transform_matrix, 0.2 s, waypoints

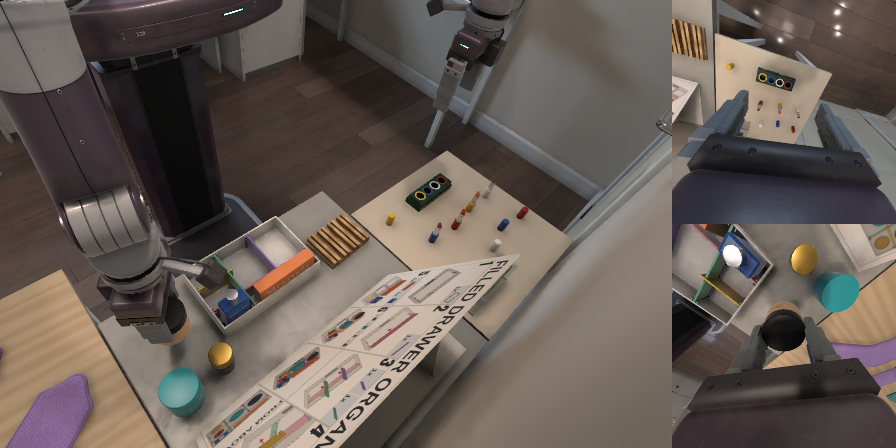R 485 -283 111, 1 0 -100, 82 -58 1, 54. L 485 339 248, 0 1 -100, -13 99 1, 94. Base. Camera 776 -300 645, -39 48 -79, 67 74 12
right matrix: 0.578 0.816 0.008 0.485 0.816 -0.578 -0.003 -0.283 0.002 0.008 -1.000 0.111; gripper: 0.054
left matrix: -0.992 -0.130 0.003 0.485 -0.130 0.992 0.006 0.339 -0.003 0.006 -1.000 0.248; gripper: 0.094
base: 0.000 0.000 0.000

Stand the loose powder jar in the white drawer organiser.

right matrix: 0.491 0.871 0.000 0.479 0.871 -0.491 0.001 -0.257 0.001 0.000 -1.000 0.144; gripper: 0.045
left matrix: -0.992 -0.130 0.003 0.485 -0.130 0.992 0.005 0.339 -0.004 0.004 -1.000 0.248
